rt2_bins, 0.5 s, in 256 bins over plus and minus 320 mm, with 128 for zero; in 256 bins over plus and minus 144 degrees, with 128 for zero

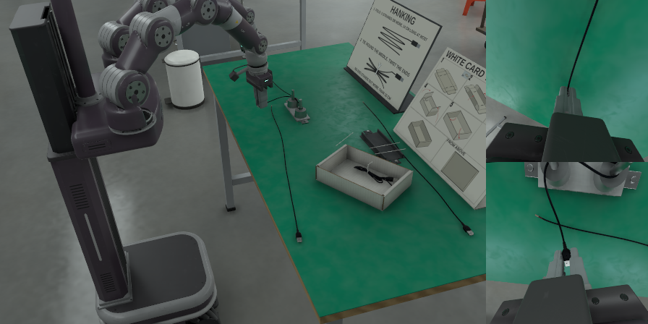R 499 62 58, 6 5 -100, 28 -96 -3, 14. L 597 452 38, 22 11 -97, -96 -17 -24, 2. Base. Camera 110 -1386 838, 17 81 -56, 97 -25 -7

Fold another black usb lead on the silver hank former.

0 162 101 140 121 122 171 255 128 128 128 128 128 128 255 128 128 128
